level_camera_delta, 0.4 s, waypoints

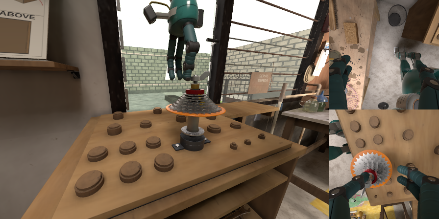R 39 -9 292, 0 100 0, -23 0 97, 55, tips 0 -38 146, 12 34 147, -12 34 147. L -419 -181 -101, 0 100 0, 87 0 50, 126, tips 0 75 145, 12 -74 147, -12 -74 147. Base. Head -30 16. Camera 180, 0 27 96, 100 0 0

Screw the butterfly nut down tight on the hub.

R507501517500475501496t500505499i500500500m500500500 L500500500
